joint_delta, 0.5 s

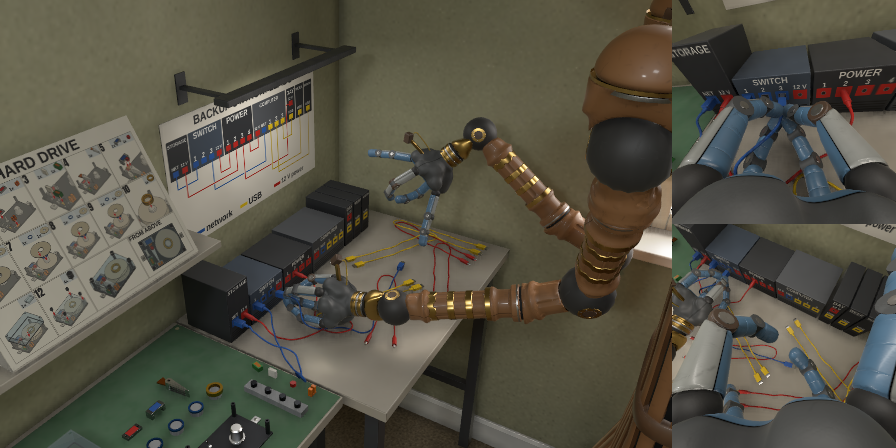R joints 50 1 -49 128 22 -85 113, 663 -157 223, 65 34 -67, -9 -85 -52, 29, tips 0 -24 163, 146 0 157, 0 24 162, -143 0 160. L joints 91 -30 -70 86 69 -11 27, 783 147 53, 98 9 -20, 20 -78 59, 0, tips 0 9 178, 15 0 175, 1 -10 178, -6 -2 176. Torso joints 456. Base. Camera -9 1230 1011, 45 -74 -49, -85 -52 0

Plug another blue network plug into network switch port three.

R499502500497500501501501t500500500i500500500m500500500r497500497 L515518463481530526489499t500485491i485500492m499521486r518502488 B500500500
